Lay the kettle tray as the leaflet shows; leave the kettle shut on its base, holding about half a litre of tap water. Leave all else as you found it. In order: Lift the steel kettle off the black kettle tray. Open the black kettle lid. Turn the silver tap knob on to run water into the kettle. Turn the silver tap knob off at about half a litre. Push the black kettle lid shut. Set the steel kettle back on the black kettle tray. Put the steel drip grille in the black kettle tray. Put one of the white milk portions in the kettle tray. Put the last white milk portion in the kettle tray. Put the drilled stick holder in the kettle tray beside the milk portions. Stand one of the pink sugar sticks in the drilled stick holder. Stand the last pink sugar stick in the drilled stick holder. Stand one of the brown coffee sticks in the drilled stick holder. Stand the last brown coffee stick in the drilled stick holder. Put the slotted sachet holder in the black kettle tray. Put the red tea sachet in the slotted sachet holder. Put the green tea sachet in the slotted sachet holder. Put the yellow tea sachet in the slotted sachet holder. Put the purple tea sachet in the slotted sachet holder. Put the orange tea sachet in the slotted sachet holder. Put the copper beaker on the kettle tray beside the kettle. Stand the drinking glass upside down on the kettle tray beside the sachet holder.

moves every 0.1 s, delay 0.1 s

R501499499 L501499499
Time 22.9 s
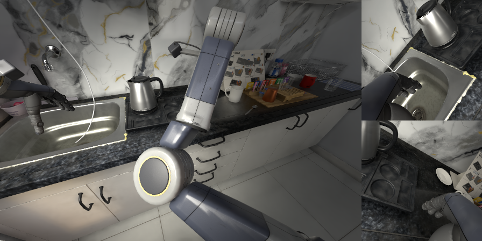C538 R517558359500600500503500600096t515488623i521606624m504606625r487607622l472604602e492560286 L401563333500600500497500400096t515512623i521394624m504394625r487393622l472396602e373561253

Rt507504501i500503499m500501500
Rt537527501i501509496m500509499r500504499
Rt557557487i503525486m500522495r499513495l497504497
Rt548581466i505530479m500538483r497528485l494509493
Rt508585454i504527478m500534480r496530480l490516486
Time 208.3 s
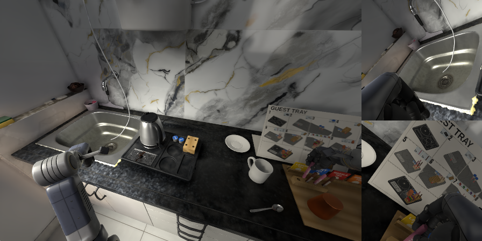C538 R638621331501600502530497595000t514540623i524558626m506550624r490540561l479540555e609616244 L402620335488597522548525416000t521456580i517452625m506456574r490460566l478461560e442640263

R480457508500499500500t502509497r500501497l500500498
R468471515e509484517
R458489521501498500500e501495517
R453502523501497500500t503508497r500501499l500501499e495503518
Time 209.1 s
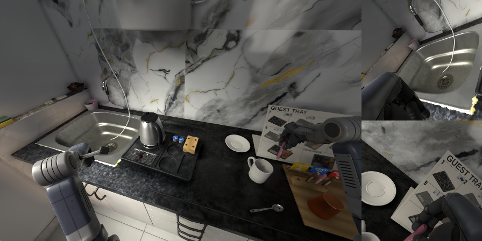C538 R607609346501600504525496597000t515540623i525558626m506550624r490541557l478541552e612608259 L403620335488597522548525416000t521456580i517452625m506456574r490460566l478461560e442640263

R452507523e491499525
R452507522501498500500e491497525
R452506522501497500500
R452507523
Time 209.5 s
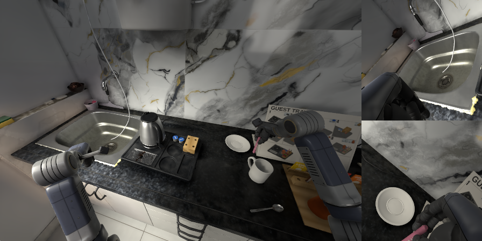C538 R586612357501600505521495598000t515540623i524558625m506550624r490542556l478542551e608608270 L403620335488597521548525416000t521456580i517452625m506456574r490460566l478461560e442640263

R453507523501498500500
R453506523501497500500
R453506523501497500500e481492529
R453506523501498500500e480491528
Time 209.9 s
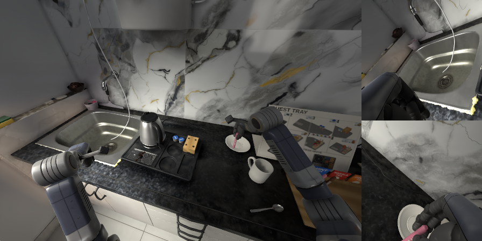C538 R565615367501600505517495598000t515540623i524558625m506550624r490542556l478542551e600607282 L403620335488597521548525416000t521456580i517452625m506456574r490460566l478461560e442640263

R453507522501498500500e477492528
R453507522501498500500e474493527
R452506523501497500500e471492526
R452506523501497500500e469491525
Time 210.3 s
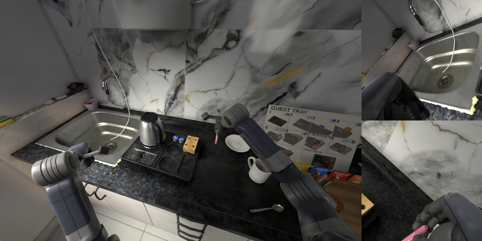C538 R545619378501600506514494599000t515540623i524558625m506550624r490542556l478542551e590603294 L403620335488597521548525416000t521456580i517452625m506456574r490460566l478461560e442640263

R453506522501498500500e468490523
R454507522501498500500t504509498m500501500r500501499e466489521
R454506523502498500500e464488519
R458506520502498500500e466489516
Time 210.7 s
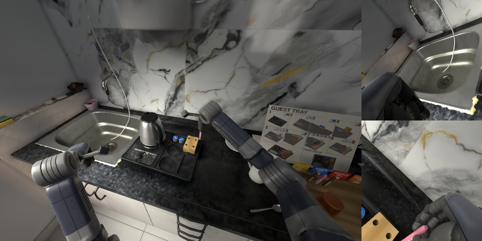C538 R524622388501600507511493599000t515540624i524558625m506550624r490543556l478542551e576599304 L403620335488597522548525416000t521456580i517452625m506456574r490460566l478461560e442640263

R467504515501498500500
R479502510
Rt503507498i498491497m500502501
Rt503505498i498493498m500503501
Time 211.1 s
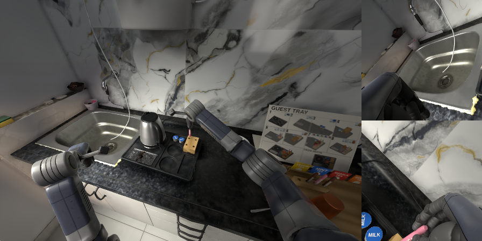C538 R511624394501600507509493599000t515540624i524558625m506550624r490543556l478542551e564594310 L403620335488597521548525416000t521456580i517452625m506456574r490460566l478461560e443640263

Ri498492497
R501499499i498491497
R502502498500500503500r500500501
R505506497500500506500
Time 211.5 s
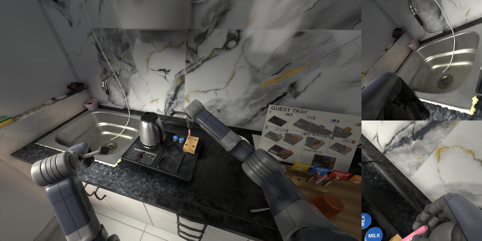C538 R511624394501600508509492599001t516539624i524558625m506552625r490543556l478542551e563594310 L403620335488597522548525416000t521456580i517452625m506456574r490460566l478461560e442640263

R507509497501500506500
R504508497
R502508498500500501500
R500511499
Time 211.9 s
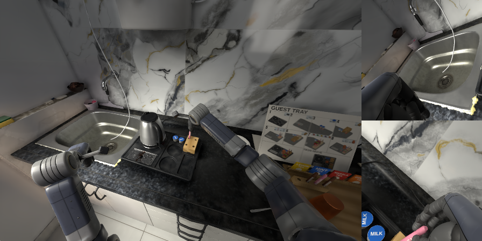C538 R513627394494599508509492599001t516539624i524558625m506552625r490543557l478542551e566599308 L403620335488597522548525416000t521456580i517452625m506456574r490460566l478461560e442640263

R500514499
R500515499
R500513499
R500508499
